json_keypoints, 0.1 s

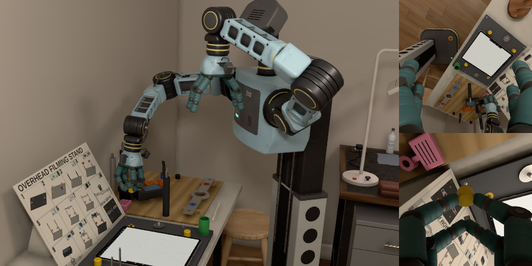R 481 -149 128, 14 10 -99, -60 80 -1, 13, tips 19 -14 128, 19 15 130, -19 4 125, -19 -4 125. L 312 235 512, 0 0 -100, 100 0 0, 112, tips 19 66 131, 19 -66 131, -19 -66 131, -19 66 131. Base. Camera 752 1418 820, -31 -91 -29, -95 31 4
{"right": {"points": [464.3, -161.0, 245.9, 491.1, -162.6, 127.8, 471.1, -136.0, 127.6], "thumb": [19.3, -14.0, 128.2], "index": [18.6, 15.5, 130.3], "middle": [-18.6, 4.5, 125.5], "ring": [-18.6, -4.2, 125.3]}, "left": {"points": [312.3, 235.2, 632.4, 377.8, 235.0, 512.2, 246.1, 235.0, 512.5], "thumb": [18.6, 66.1, 131.0], "index": [18.6, -66.1, 131.0], "middle": [-18.6, -66.1, 131.0], "ring": [-18.6, 66.1, 131.0]}, "base": [0.0, 0.0, 0.000]}

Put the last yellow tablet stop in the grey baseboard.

{"right": {"points": [471.4, -103.1, 215.5, 493.5, -96.4, 97.3, 479.5, -82.1, 97.1], "thumb": [18.9, 22.0, 102.2], "index": [18.6, -35.5, 74.8], "middle": [-18.6, -35.1, 83.5], "ring": [-18.6, 34.4, 83.9]}, "left": {"points": [312.4, 235.9, 632.3, 378.0, 235.6, 512.2, 246.3, 235.6, 512.4]}, "base": [0.1, 0.2, 0.000]}
